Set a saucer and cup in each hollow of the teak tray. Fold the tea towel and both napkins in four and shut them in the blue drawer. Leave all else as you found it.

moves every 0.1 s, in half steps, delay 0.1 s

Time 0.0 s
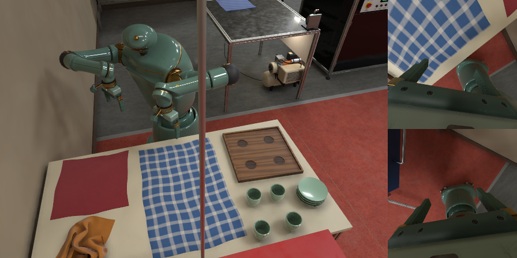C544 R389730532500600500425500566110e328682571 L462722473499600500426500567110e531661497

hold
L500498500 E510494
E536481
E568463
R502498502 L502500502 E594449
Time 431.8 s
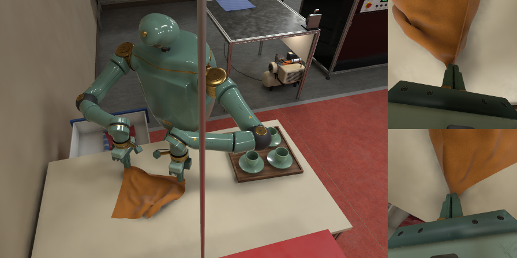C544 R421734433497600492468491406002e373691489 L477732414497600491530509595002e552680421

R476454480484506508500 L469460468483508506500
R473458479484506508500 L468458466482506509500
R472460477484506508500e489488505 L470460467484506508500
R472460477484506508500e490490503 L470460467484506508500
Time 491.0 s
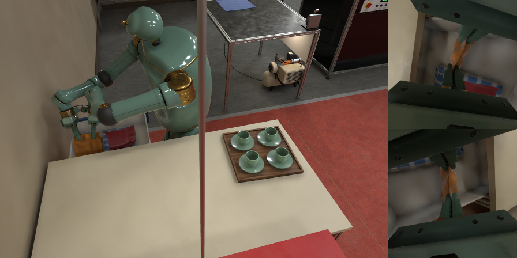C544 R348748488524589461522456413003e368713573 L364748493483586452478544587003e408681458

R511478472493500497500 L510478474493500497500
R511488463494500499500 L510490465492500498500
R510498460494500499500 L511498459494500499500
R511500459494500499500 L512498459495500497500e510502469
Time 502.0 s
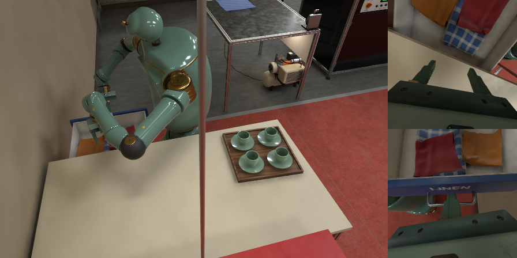C544 R370760548514579441408489463000e390700646 L392728469500600500591500541078e440682413

L500500500
hold
hold
L500498500
R501500498 L503498499500500500503
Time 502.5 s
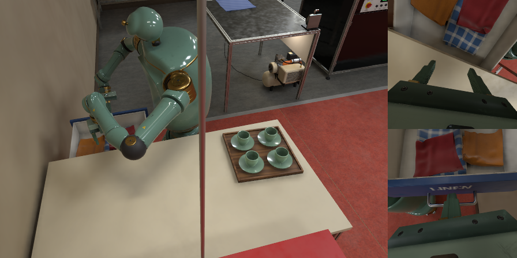C544 R370761548515579440408489463000e390700646 L392729469500600500591500540078e440682413

R502500492 L504498495
R504500486 L509498491
R505500480 L512496488500498500500
R507500477 L516496485
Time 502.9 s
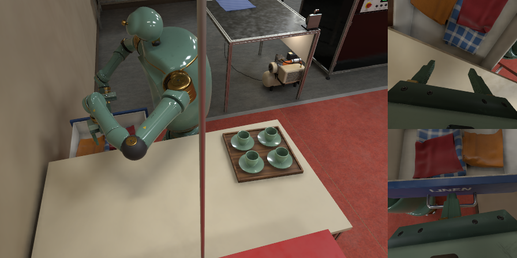C544 R370761547515579440408489463000e390701645 L393728468500600500591500540081e441682413

R507500475 L517496482501498498500
R510500465 L522496477501498498504
R511500452 L530494468500496500500
R514500442500500500500 L536492461500496500503
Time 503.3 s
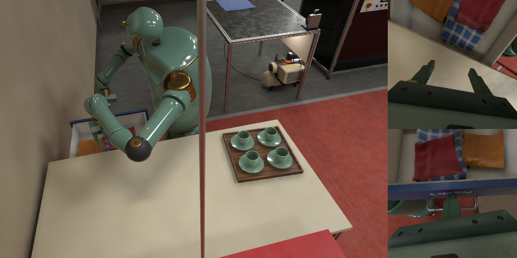C544 R372761541515579440408489463000e389706641 L397728464500600500591500542085e446681410

R515498439 L536492461500496500500
R517498440 L537492462498496499503
R516498441 L537492462498496499500
R516498441 L536492461500496500503
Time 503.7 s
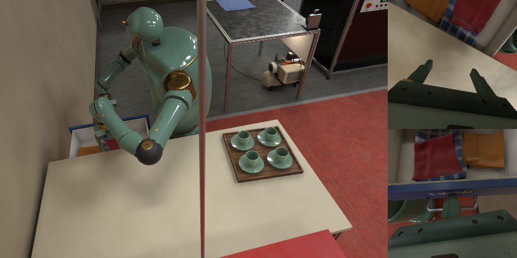C544 R375761529514579441408489463000e386715631 L405726456500600500589500545091e457679405

R516498441 L536492461501496498500
R515498441 L537492462501496498500
R515500441e498532442 L537492462500496500500
R515500441 L536492461500496500505
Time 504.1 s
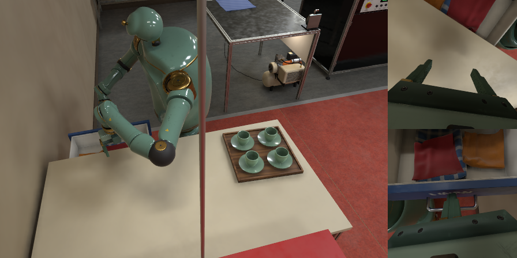C544 R377761518514579441408489463000e384722620 L411725448500600500588500547094e469677401

R516498441 L536492461500496500500
R516498441 L536492461500496500503
R516498441 L537492462498496499500
R515500445 L535492463498496499500
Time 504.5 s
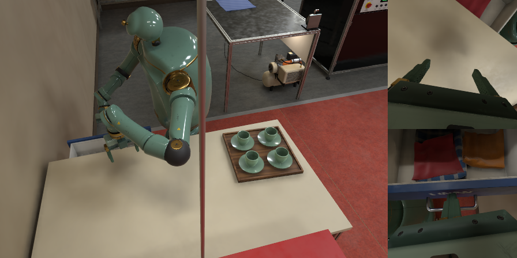C544 R380761505514579441408489463000e384727608 L419723440500600500587500550102e481674400

R513500449 L530494468500496500500
R511500452 L526494472501496498503
R512498455 L525494474
R511498457 L523494473500498500500
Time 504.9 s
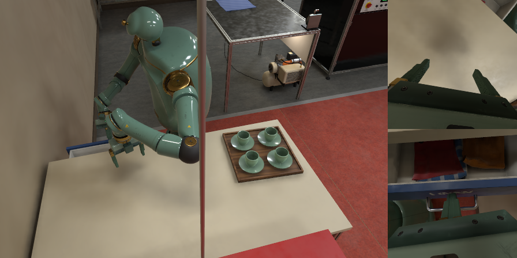C544 R384761493514579441408489463000e384730596 L426721432500600500585500552105e492672400

R512498455 L525494474500498500500
R511498457 L524494476500498500503
R511498459 L522496477500496500500
R508500464 L518496480
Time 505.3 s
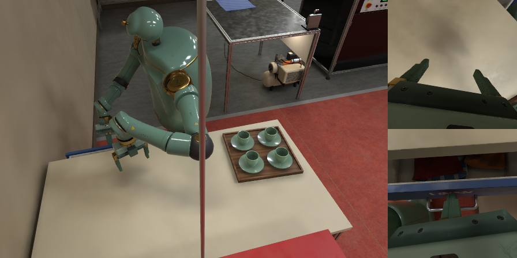C544 R386761483514579441408489463000e384731587 L431720426500600500584500554108e500670402

R508500468e508506468 L516496485
R506500474e508504473 L512496488
R507500477e505502476 L510498489500498500500
R505498480500500500500e503500479 L509498491
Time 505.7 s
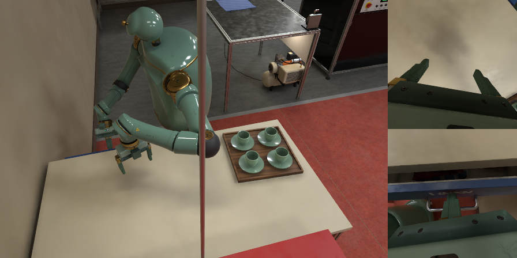C544 R388761476515579440408489463000e385731580 L435720423500600500584500555108e505668403

R505498485 L507498494
R502498490 L504498497
hold
hold
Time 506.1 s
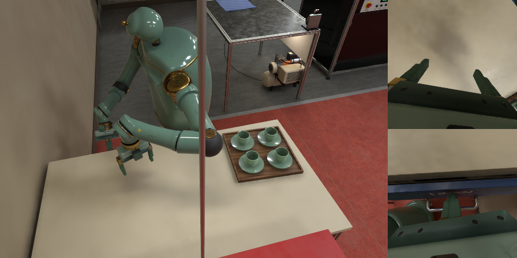C544 R389761473515579441408489463000e386731577 L436720421500600500583500555108e507668403

hold
R501498498
R503498495498500499500
R504496491
R504496491
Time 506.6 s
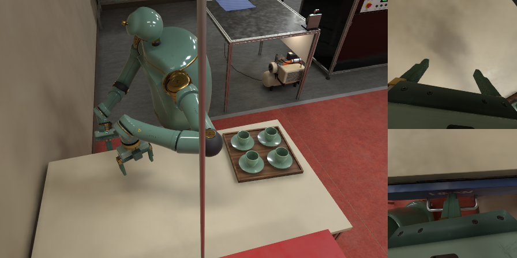C544 R389761472515579440408489463000e386731576 L436720421500600500583499555108e507668403

R504496491
R504498491
R505498489
R504498491
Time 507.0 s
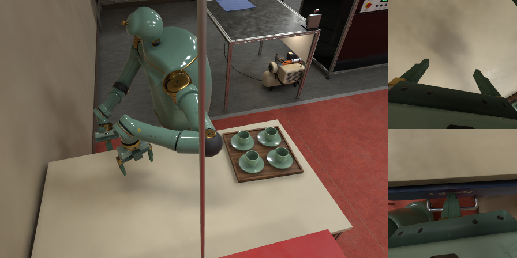C544 R389761470515579440408489463000e386731575 L436720421500600500583499555108e507668403

R504498491
R503498493
R503498495
R503498495
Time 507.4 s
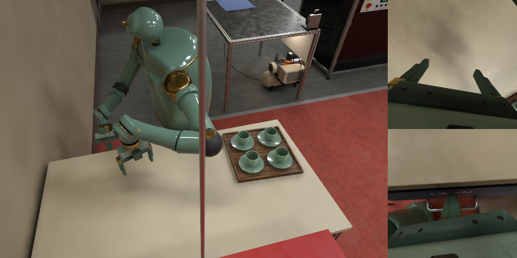C544 R390761469515579440408489463000e387731573 L436720421500600500583499555108e507668403

R503498495
R503498495
R503498495
hold
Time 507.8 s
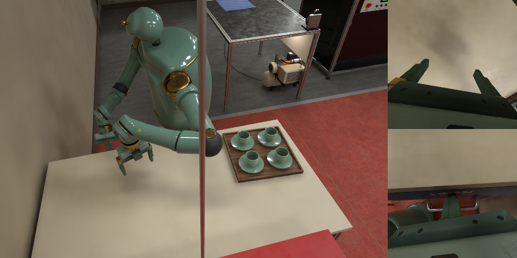C544 R390761468515579440408489463000e387731572 L436720421500600500583499555108e507668403

R502498496
R503498495
R500500500500500500500
R500498500
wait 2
